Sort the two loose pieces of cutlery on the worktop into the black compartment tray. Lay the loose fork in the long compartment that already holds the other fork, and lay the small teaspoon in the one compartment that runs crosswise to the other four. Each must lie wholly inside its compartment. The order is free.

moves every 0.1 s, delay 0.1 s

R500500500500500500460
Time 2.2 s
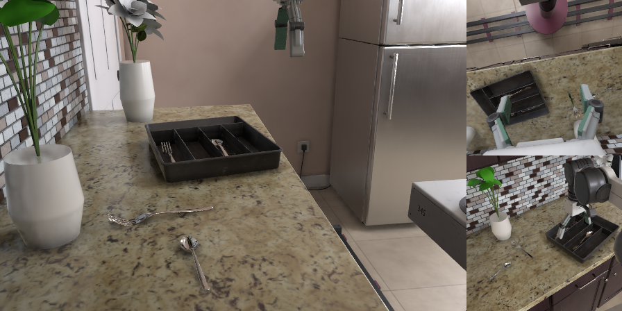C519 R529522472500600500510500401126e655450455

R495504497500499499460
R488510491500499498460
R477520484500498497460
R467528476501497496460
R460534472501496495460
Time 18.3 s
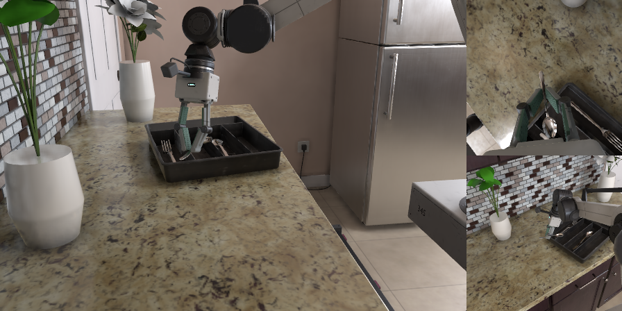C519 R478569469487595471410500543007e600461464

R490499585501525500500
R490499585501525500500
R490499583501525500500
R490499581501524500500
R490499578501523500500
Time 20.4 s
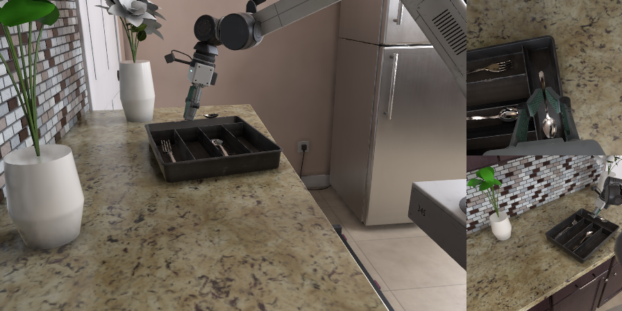C519 R468575553471595491471500596007e588475494

R500524499
R500519500
R500515500
R500511500
R500507500
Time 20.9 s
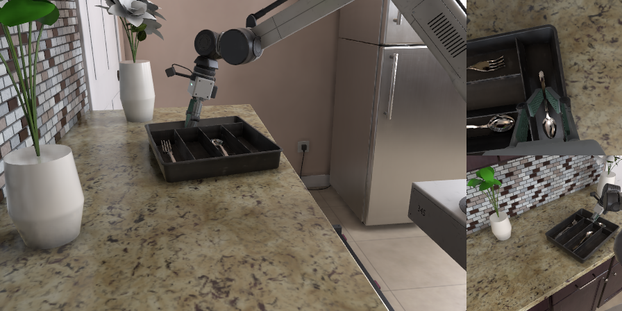C519 R468584553471595491471500596007e585478496

hold
hold
hold
R500500500500500500505
hold
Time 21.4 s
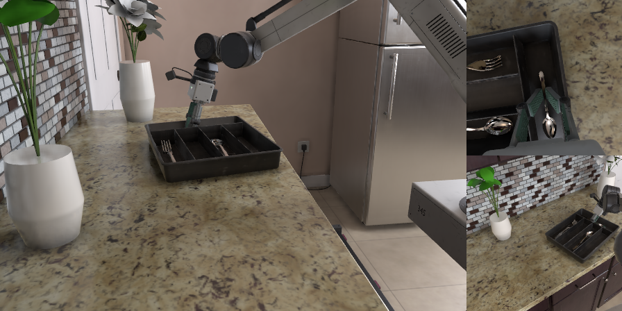C519 R468586553471595491471500596007e585478496

hold
hold
R500498500
R500490500
R500479500
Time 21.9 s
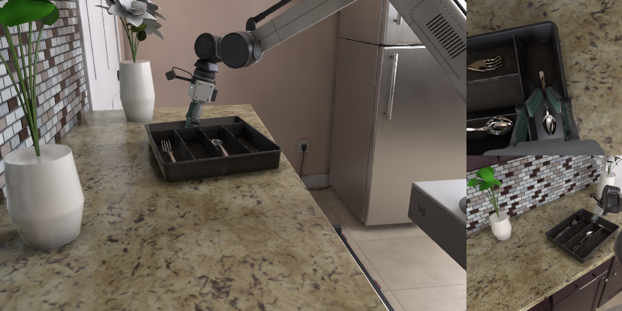C519 R468585553471595491471500596012e585478496

R501464500
R502453499
R508446496
R515445492
R525450487
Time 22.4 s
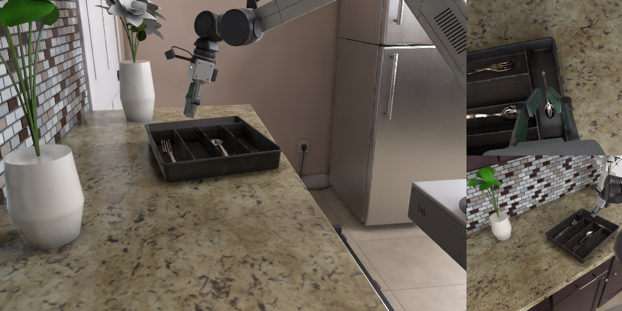C519 R469569552471595491471500596012e589474493

R531458484
R530469484
R525478487
R515488492
hold
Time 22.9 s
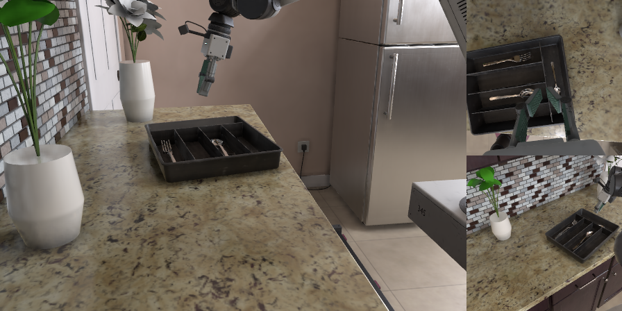C519 R480554546470595491471500596012e602464486

R502498499
hold
hold
R500500500500500500540
R500500500500500500540
R500500500500500500540
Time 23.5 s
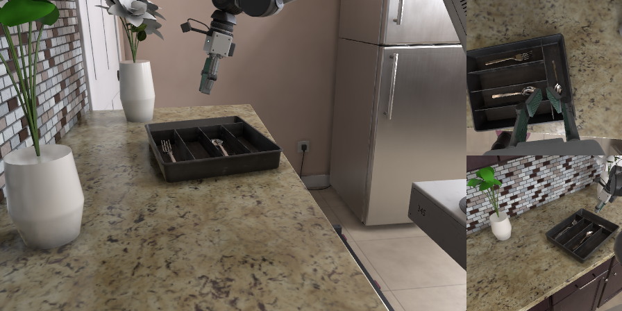C519 R481553546471595491471500596013e604463485

R500500500500500500538
hold
hold
hold
hold
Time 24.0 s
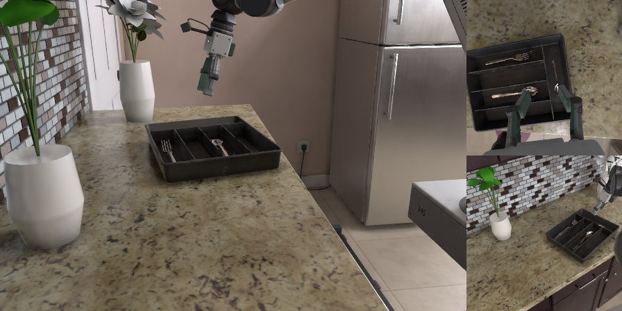C519 R481553545471595491471500596060e604463485

hold
hold
hold
hold
hold
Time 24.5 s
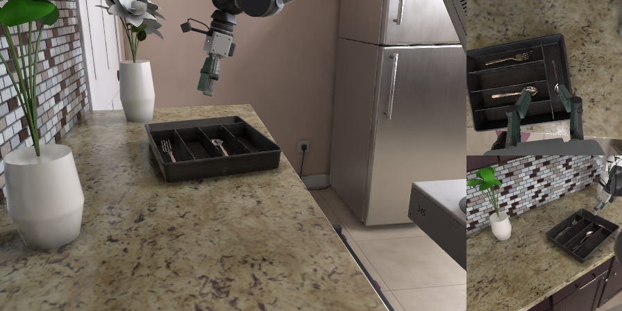C519 R481553545471595491471500596060e604463485

hold
hold
hold
hold
hold
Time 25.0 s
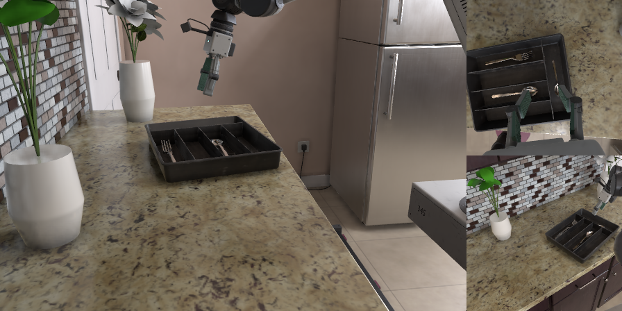C519 R481553545471595491471500596060e604463485

done
